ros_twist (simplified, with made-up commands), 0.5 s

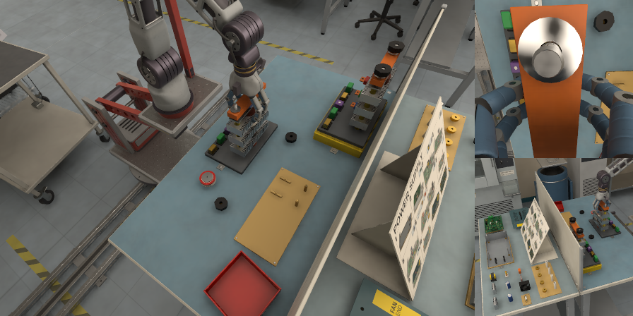R 714 -30 175, 0 0 -100, 100 -1 0, 49, tips 19 -32 146, 18 33 146, -18 33 146, -18 -32 146. Camera 1057 -511 766, -37 44 -82, 83 56 -8

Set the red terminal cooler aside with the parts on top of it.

twist: {linear: {x: -0.001, y: 0.000, z: 0.071}, angular: {x: 0.00, y: 0.00, z: 0.00}}
gripper: {position: 0.034}
thumb: {thumb_x: 0.000, thumb_y: 0.000, thumb_z: 0.000}
index: {index_x: 0.000, index_y: 0.000, index_z: 0.000}
middle: {middle_x: 0.000, middle_y: 0.000, middle_z: 0.000}
ring: {ring_x: 0.000, ring_y: 0.000, ring_z: 0.000}
